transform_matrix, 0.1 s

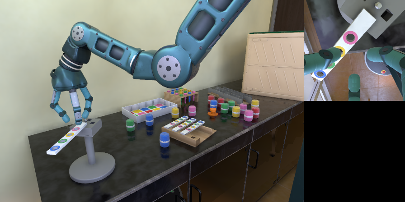R 564 -152 244, -4 2 -100, -100 -8 3, 42, tips 0 -30 151, 25 14 151, -25 14 151. Base. Camera 272 373 475, 10 -94 -32, -99 -10 -4
matrix: 0.076 -0.996 -0.036 0.564 -0.997 -0.077 0.022 -0.152 -0.024 0.034 -0.999 0.244; gripper: 0.042; thumb: 0.000 -0.030 0.151; index: 0.025 0.014 0.151; middle: -0.025 0.014 0.151
base: 0.000 0.000 0.000

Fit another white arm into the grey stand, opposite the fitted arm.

matrix: 0.209 -0.978 0.000 0.556 -0.978 -0.209 0.001 -0.156 -0.001 0.000 -1.000 0.259; gripper: 0.048; thumb: 0.000 -0.032 0.152; index: 0.028 0.016 0.152; middle: -0.028 0.016 0.152
